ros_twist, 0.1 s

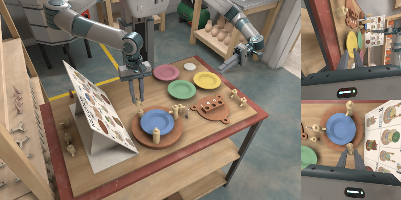R 673 -350 956, 14 -2 -99, -16 -99 0, 26. L 611 190 886, 3 -91 -41, 1 -41 91, 21. Base. Camera 1323 -612 1640, -64 32 -70, 45 89 -1

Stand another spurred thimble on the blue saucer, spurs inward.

right_twist: {linear: {x: 0.047, y: 0.001, z: -0.035}, angular: {x: 0.00, y: 0.00, z: 0.00}}
right_gripper: {position: 0.000}
left_twist: {linear: {x: 0.000, y: 0.000, z: 0.000}, angular: {x: 0.00, y: 0.00, z: 0.00}}
left_gripper: {position: 0.021}
cmd_vel: {linear: {x: 0.000, y: 0.000}, angular: {z: 0.00}}
